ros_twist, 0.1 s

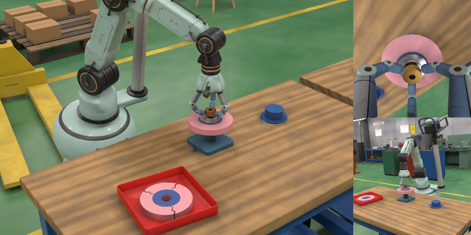R 418 175 967, 0 0 -100, -97 -22 0, 41, tips 0 -28 132, 24 14 132, -25 14 133. Base. Camera 1614 -777 1786, -72 49 -48, 57 82 -2

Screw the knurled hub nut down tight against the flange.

twist: {linear: {x: 0.000, y: 0.000, z: 0.000}, angular: {x: 0.00, y: 0.00, z: -0.15}}
gripper: {position: 0.031}
thumb: {thumb_x: 0.000, thumb_y: 0.000, thumb_z: 0.000}
index: {index_x: 0.000, index_y: 0.000, index_z: 0.000}
middle: {middle_x: 0.000, middle_y: 0.000, middle_z: 0.000}
cmd_vel: {linear: {x: 0.000, y: 0.000}, angular: {z: 0.00}}
